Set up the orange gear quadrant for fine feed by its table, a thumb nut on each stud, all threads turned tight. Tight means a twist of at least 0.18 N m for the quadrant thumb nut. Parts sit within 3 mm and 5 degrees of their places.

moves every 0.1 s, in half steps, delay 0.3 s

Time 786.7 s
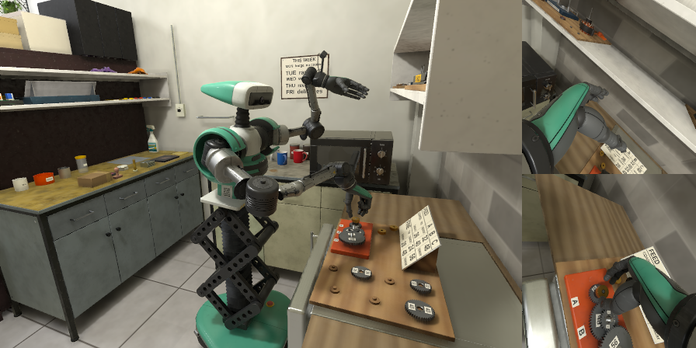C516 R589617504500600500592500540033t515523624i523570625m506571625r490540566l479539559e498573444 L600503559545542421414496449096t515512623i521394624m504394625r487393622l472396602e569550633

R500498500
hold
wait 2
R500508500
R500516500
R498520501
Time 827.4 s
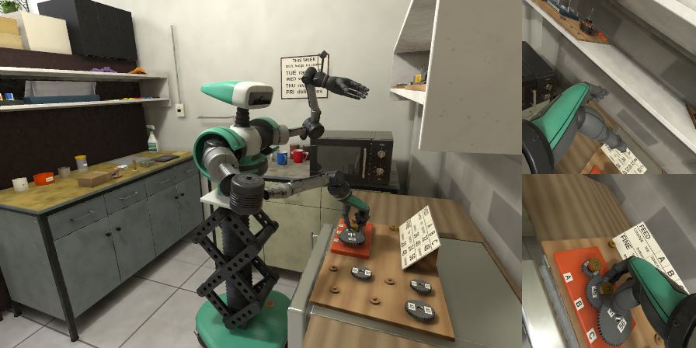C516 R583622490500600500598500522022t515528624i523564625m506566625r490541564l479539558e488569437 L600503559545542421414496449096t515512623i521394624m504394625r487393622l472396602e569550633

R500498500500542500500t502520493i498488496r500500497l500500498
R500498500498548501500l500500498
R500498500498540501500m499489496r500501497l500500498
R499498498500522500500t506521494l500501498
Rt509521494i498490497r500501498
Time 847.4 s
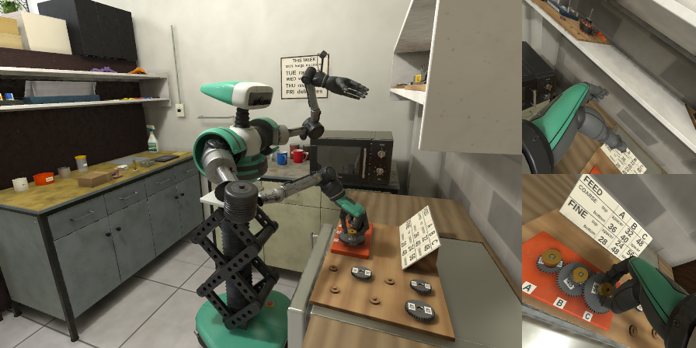C516 R577620475499600500592501460025t514525625i524564626m505565624r490543556l478542550e484574436 L600503559545542421414496449096t515512623i521394624m504394625r487393622l472396602e569550633

R535498507t502502499i499503499r500498507l501498506
R534500494r500500504l501499503
R527500479t500506500r500500502
R513500467t498506500r500500502l500500502
R496500463
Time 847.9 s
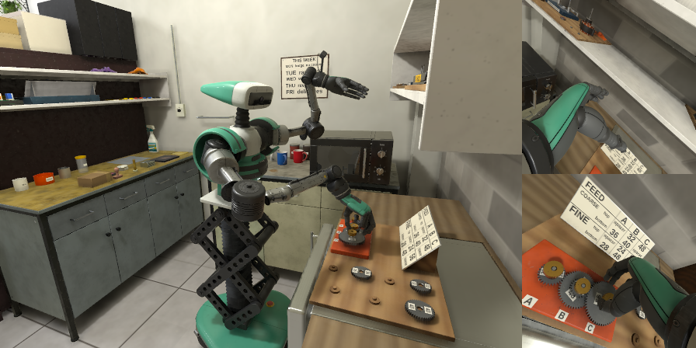C516 R583620477499600500592501460037t516518624i524571625m506570625r490541561l478540555e488574439 L600503559545541421414496449096t515512623i521394624m504394625r487393622l472396602e569550633

R482500462t492504499
R468502470t490499500m500501500r500500502l500500502
R461502488t491494500e464490482
R463502508t494491501
R473502525t497491501r500499501l501500501
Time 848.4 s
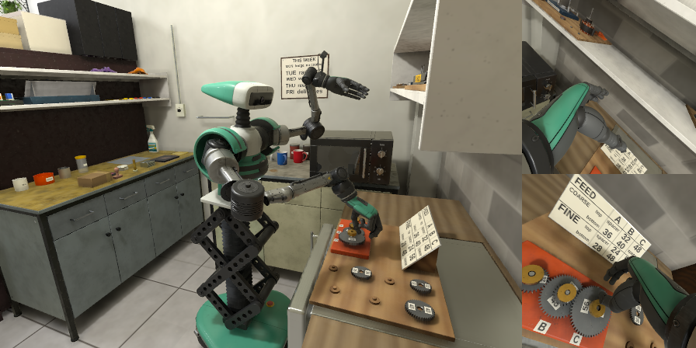C516 R585619469499600500591500459025t518531623i524570625m506570625r490541564l478540558e488574438 L601503559545542421414496449096t515512623i521394624m504394625r487393622l472396602e569550633

R489500532500500500500t500493501
R504500535t502496501
R518500531t504498501
R529500522t505501501
R533500504t505504500
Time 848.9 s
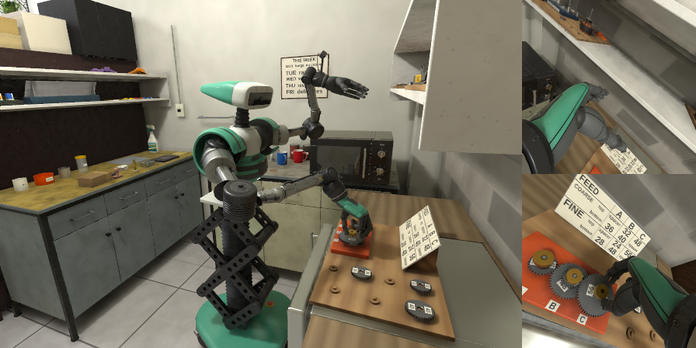C516 R578620472500600500592500460035t509521624i524570625m506571625r490540566l479539560e483573436 L600503559545541421414496449096t515512623i521394624m504394625r487393622l472396602e569550633

R531500489t503506500
R520500474t501507499
R509500464t499508499
R493500460
R479500461t491505499
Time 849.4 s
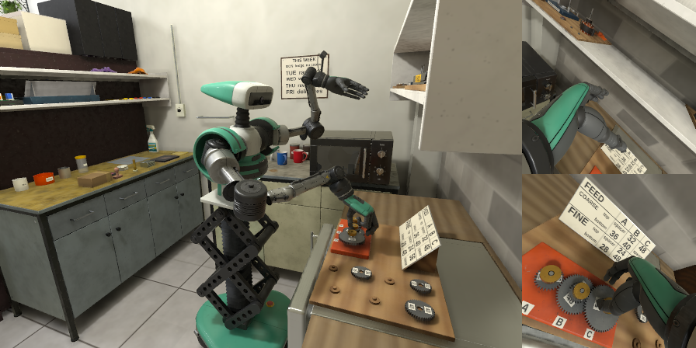C516 R585620476499600500592501460039t517517625i524570625m506571625r490540566l479539560e490575439 L600503559545541421414496449096t515512623i521394624m504394625r487393622l472396602e569550633

R466500474t489498500
R459502494t491494501
R464502514t494491501e481494491
R478502529t498490502
R495500535t501493501
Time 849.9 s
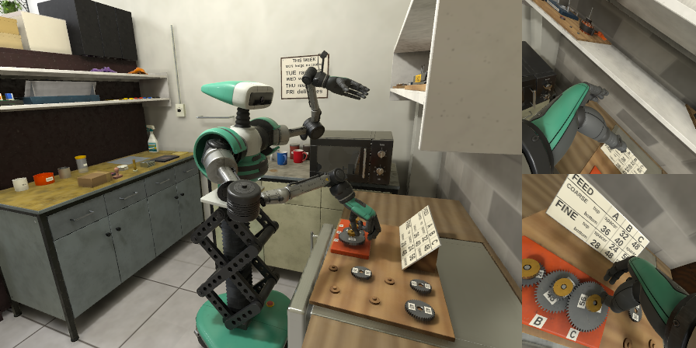C516 R583620468500600500591500459024t516532623i524570625m506571625r490540566l479539560e485574437 L601503559545542421414496449096t515512623i521394624m504394625r487393622l472396602e569550633

R510500536t503496501
R522500526t504499500
R530500515t505502500
R532500499t504504500
R529500485t502506500
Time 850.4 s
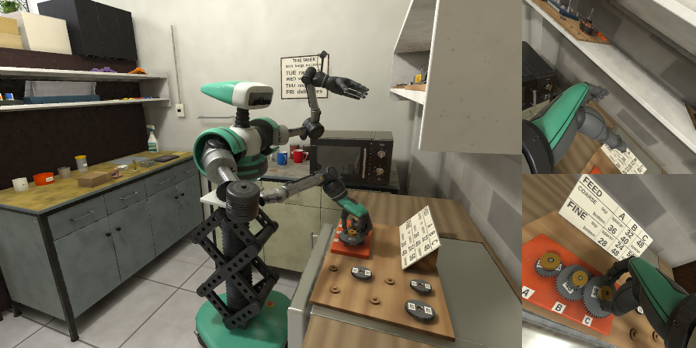C516 R580620476499600500592501460038t511518625i524570625m506571625r490540566l479539560e485574437 L600503559545542421414496449096t515512623i521394624m504394625r487393622l472396602e569550633

R518500471t500507499
R505498462t498508499
R488500460t495507499
R474500464t491503499
R463504480t490497500
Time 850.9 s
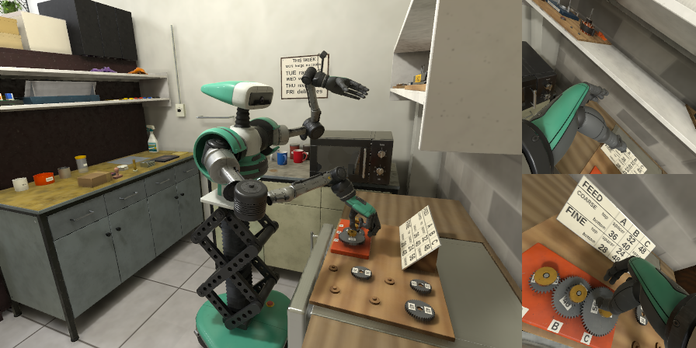C516 R586621474499600500592501460035t522521625i524570625m506571625r490540566l479539560e490575440 L600503559545541421414496449096t515512623i521394624m504394625r487393622l472396602e569550633

R460504496t492492501
R465504504t495490502e474492488
R477502504t498491501
R490500499t502497501
Rt504500500
